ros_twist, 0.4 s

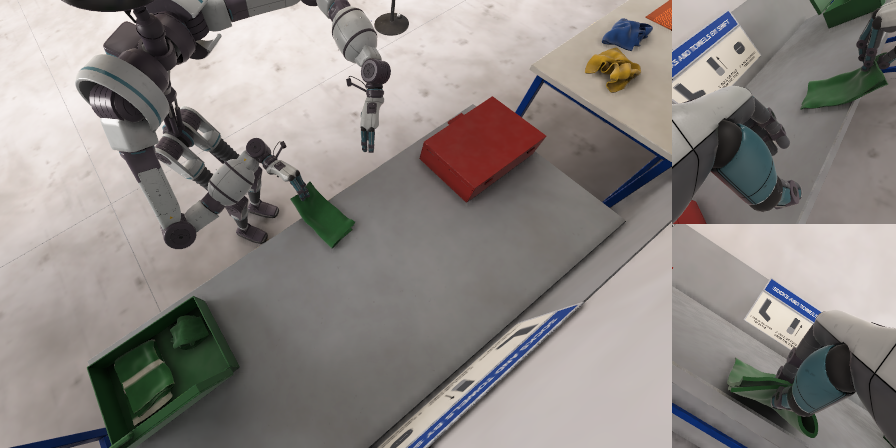R 564 -146 894, 59 -32 -74, 65 -35 67, 0, tips 21 43 155, 29 63 155, 6 63 155. L 752 107 975, 5 -17 -98, -24 96 -17, 48, tips 21 -24 154, 30 -92 155, 6 -93 155. Base. Camera 966 -697 1988, -20 38 -90, 95 32 -7

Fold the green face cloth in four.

right_twist: {linear: {x: 0.003, y: -0.002, z: 0.025}, angular: {x: 0.20, y: 0.37, z: 0.00}}
right_gripper: {position: 0.000}
right_thumb: {thumb_x: 0.000, thumb_y: 0.000, thumb_z: 0.000}
right_index: {index_x: 0.001, index_y: -0.003, index_z: -0.002}
right_middle: {middle_x: 0.000, middle_y: 0.000, middle_z: 0.000}
left_twist: {linear: {x: 0.000, y: 0.000, z: 0.000}, angular: {x: 0.00, y: 0.00, z: 0.00}}
left_gripper: {position: 0.049}
left_thumb: {thumb_x: 0.000, thumb_y: 0.000, thumb_z: 0.000}
left_index: {index_x: 0.000, index_y: 0.000, index_z: 0.000}
left_middle: {middle_x: 0.000, middle_y: 0.000, middle_z: 0.000}
cmd_vel: {linear: {x: 0.000, y: 0.000}, angular: {z: 0.000}}
